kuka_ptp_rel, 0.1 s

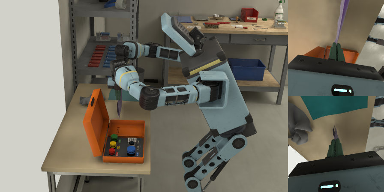R joints 118 28 -77 87 -86 97 -30, 555 -113 146, 0 13 -99, -100 1 0, 2. L joints 117 26 -75 86 -88 98 -31, 557 109 147, 0 -13 -99, -100 2 0, 2. Torso joints 393. Base. Camera 379 2057 1052, 1 -91 -41, -100 -3 3

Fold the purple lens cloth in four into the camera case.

R: PTP_REL {A1 -0.06, A2 0.73, A3 0.05, A4 1.23, A5 -0.10, A6 -0.13, A7 2.52}
R: GRIP(0.0)
L: PTP_REL {A1 0.18, A2 -1.30, A3 -0.12, A4 -2.52, A5 -0.08, A6 0.13, A7 -3.28}
L: GRIP(0.0)
